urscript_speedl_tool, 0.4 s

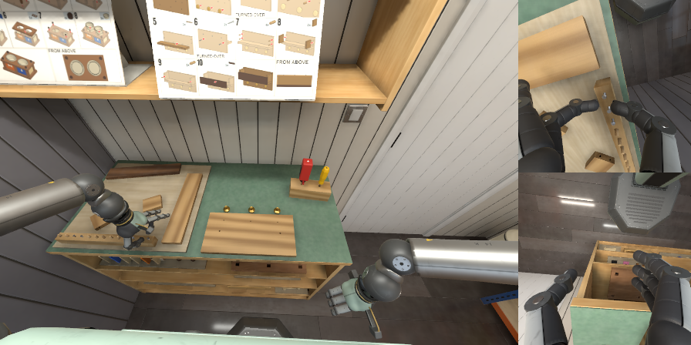R 288 738 111, 0 100 -1, -99 0 -14, 83, tips 0 -51 145, 23 50 147, 0 50 146, -23 50 147. L -437 703 314, 2 100 3, -39 4 -92, 15, tips 0 17 129, 23 -102 129, 0 -15 131, -23 -103 129. Base. Head 2 47. Camera 1641, 0 73 68, 100 0 0

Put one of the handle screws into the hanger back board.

speedl(in_tool([0.000, 0.000, 0.000, 0.00, 0.00, 0.00]), a=5) # right
rq_move(86) # right
set_thumb([0.000, 0.000, 0.000]) # right
set_index([0.000, 0.000, 0.000]) # right
set_middle([0.000, 0.000, 0.000]) # right
set_ring([0.000, 0.000, 0.000]) # right
speedl(in_tool([0.004, -0.003, 0.001, 0.00, 0.00, 0.00]), a=5) # left
rq_move(224) # left
set_thumb([0.000, 0.000, 0.000]) # left
set_index([0.000, 0.000, 0.000]) # left
set_middle([0.000, 0.000, 0.000]) # left
set_ring([0.000, 0.000, 0.000]) # left
set_base([0.000, 0.000, 0.000])
set_head([0.00, 0.00])
